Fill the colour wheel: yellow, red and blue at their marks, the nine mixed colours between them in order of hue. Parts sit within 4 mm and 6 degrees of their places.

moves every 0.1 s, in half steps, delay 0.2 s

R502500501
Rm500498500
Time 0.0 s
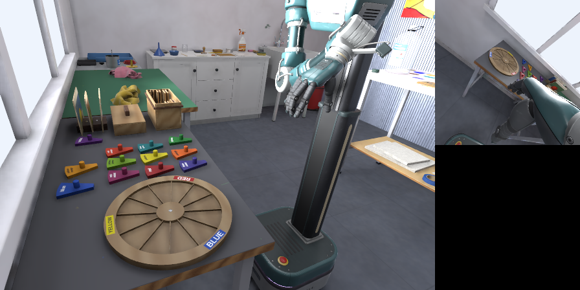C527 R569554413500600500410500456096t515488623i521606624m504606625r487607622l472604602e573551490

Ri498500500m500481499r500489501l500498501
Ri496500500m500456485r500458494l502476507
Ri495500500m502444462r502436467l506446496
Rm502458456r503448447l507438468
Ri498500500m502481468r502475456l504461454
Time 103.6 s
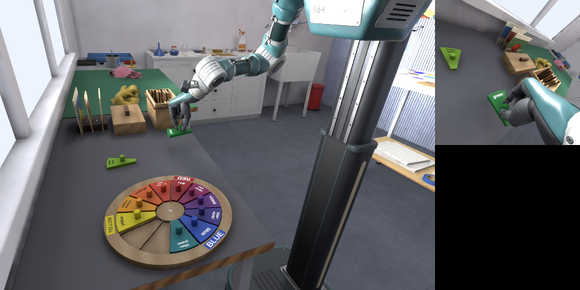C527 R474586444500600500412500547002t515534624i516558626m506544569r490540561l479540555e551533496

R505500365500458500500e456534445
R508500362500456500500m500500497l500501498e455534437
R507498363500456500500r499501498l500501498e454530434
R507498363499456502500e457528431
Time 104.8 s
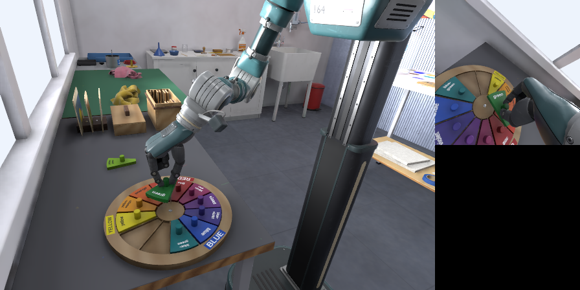C527 R477585363500600501408500460003t515534624i516558626m507545563r490543556l478542551e524549454

R506508418499472502500
R505518446497482500500
R504526471498490499500
R504530488
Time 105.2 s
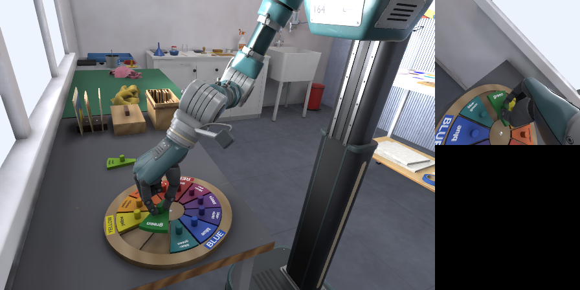C527 R478586343500600500420500440003t515534624i516558626m507545563r490543556l478542551e518547439

R502528494
R503520500
hold
R502502501
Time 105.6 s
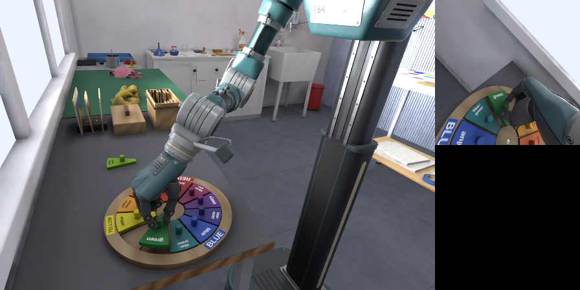C527 R478592340501600500421500438003t515534624i516558626m507545563r490543556l478542551e518547436

hold
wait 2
R503502500497504500500
R503506500494506501500
R503512500494504501500
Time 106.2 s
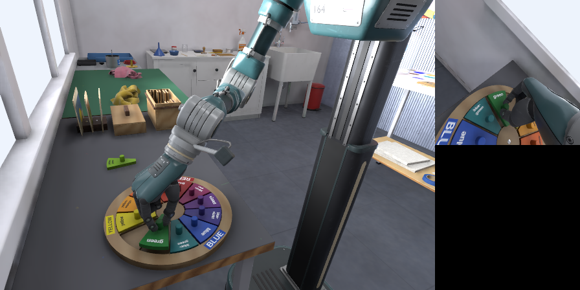C527 R478593341501600500421500438003t515534624i516558626m507545563r490543556l478542551e518547436

R503516500
R503518500
R503514500
hold
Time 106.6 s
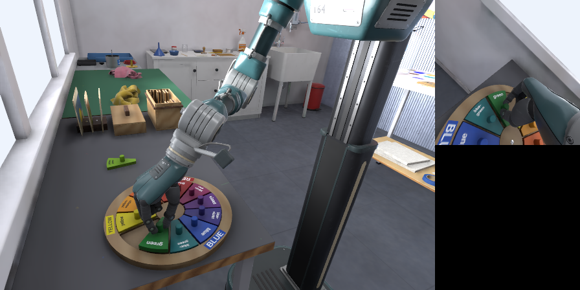C527 R478595341500600497420498441003t515534624i516558626m507545563r490543556l478542551e520548437

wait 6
R503502500t502509498i501490496
hold
hold
Rt501505499i501495499
R503500500t500499500i501500500
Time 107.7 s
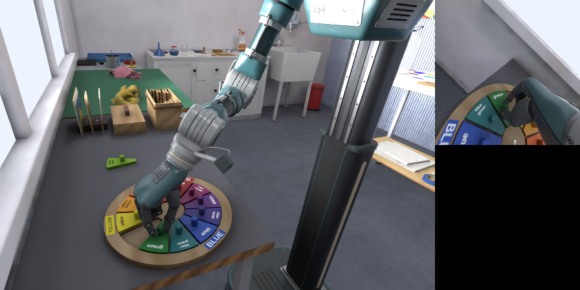C527 R478597341500600497420498440003t515534624i516557626m507545563r490543556l478542551e520548437

Ri500501500
Rt500498500i500501500
Rt500498500i499502500
Rt500497500i500503500
Rt500493500i499508500m500500502r500498504l501498502
Rt500493500i499508499m500499507r500499504l500499503
Ri499507499m500500506r500498507l501498506
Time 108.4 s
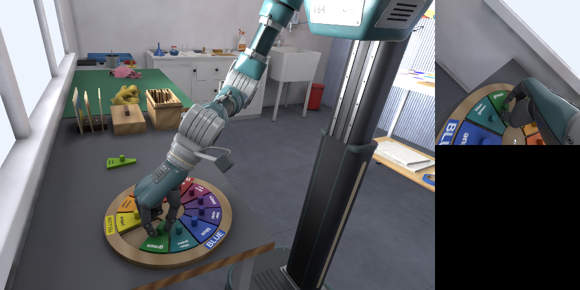C527 R478597341500600497420498441007t515531624i516560626m507545563r490543556l478542551e520548437

Rt500497500m500500503l500500504
Ri500499500m500499504r500500504l500500502
R504498501r500500502l500500502
R504492501m500499504r500500502
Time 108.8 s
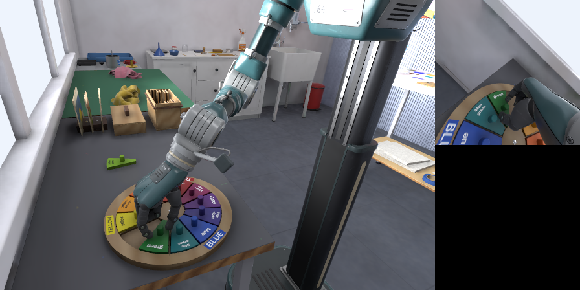C527 R478597341500600497420498441015t515527624i515568625m507544569r490541563l478540556e520548437

R504484501i500498500
R500470503t500502500m499501502r500500502l500500501e486496505
R494452508500502500500t500503500e481492509
R483448523500506500500t500503500
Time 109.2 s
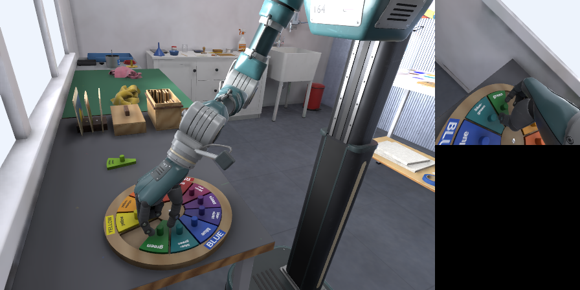C527 R478595341500600497420498440015t515525624i515566625m507543573r490541565l478540558e521548437

R475458541501508498500l501499501
R464478565501512498500
R451490586503516500500
R441498600502518501500
